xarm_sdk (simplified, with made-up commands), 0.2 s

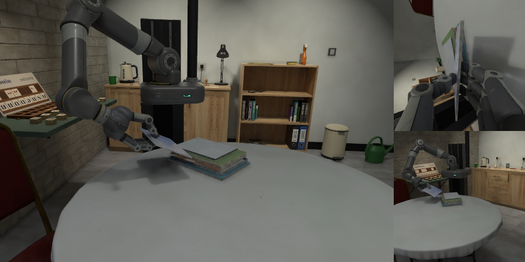R 427 -80 131, -22 82 -53, 13 -52 -85, 0, tips 0 -16 174, 30 6 177, 0 6 176, -30 6 177. Base. Camera 1353 -110 434, -94 20 -29, 20 98 2
arm.set_servo_cartesian([426.8, -80.1, 131.2, -122.3, 0.1, 14.7])
arm.set_gripper_position(0)
arm.move_thumb(0.0, -16.2, 174.3)
arm.move_index(30.3, 5.9, 176.7)
arm.move_middle(0.0, 6.1, 176.0)
arm.move_ring(-30.3, 5.7, 176.8)
base.move(0.0, 0.0, 0.0)

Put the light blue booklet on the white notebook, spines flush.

arm.set_servo_cartesian([411.0, -31.1, 136.6, -122.0, 0.0, 21.3])
arm.move_thumb(0.0, 9.6, 160.4)
arm.move_index(30.3, -8.7, 170.0)
arm.move_middle(0.0, -4.8, 170.8)
arm.move_ring(-30.3, -8.6, 170.5)
